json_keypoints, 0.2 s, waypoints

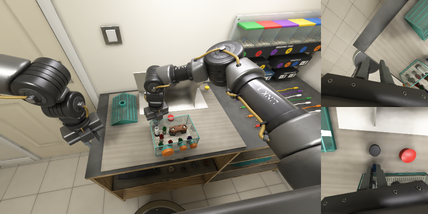R 541 -55 868, 0 0 -100, 27 -96 0, 11. L 402 200 994, 0 0 -100, 48 -88 0, 26. Base. Head -9 49. Camera 128 -12 1465, 65 -10 -75, -15 -99 0
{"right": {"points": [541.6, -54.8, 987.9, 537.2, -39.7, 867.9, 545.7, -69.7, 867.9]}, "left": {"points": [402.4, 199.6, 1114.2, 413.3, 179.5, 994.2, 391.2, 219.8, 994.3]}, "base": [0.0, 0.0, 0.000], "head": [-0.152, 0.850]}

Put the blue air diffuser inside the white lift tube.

{"right": {"points": [541.3, -55.7, 1026.4, 538.6, -45.8, 906.5, 544.2, -65.4, 906.4]}, "left": {"points": [402.2, 199.4, 1114.4, 413.1, 179.4, 994.4, 391.0, 219.7, 994.4]}}
